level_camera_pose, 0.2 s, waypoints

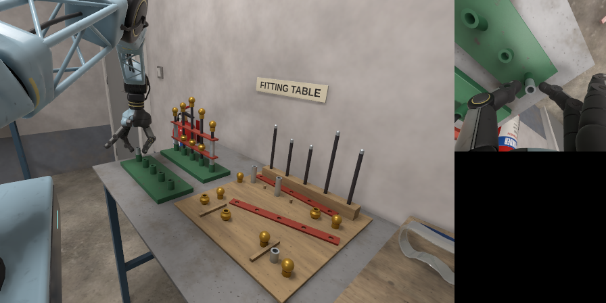R -375 384 997, -6 100 1, -100 -6 3, 34, tips 0 -30 176, 30 119 162, 0 28 178, -30 124 157. Camera 466, 1 36 93, 100 -4 0
R406596499494600501400494503034t500500500i500500500m500500500r500500500

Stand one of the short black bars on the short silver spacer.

R406596499494600500400494505032t500502500i500504496m500499500
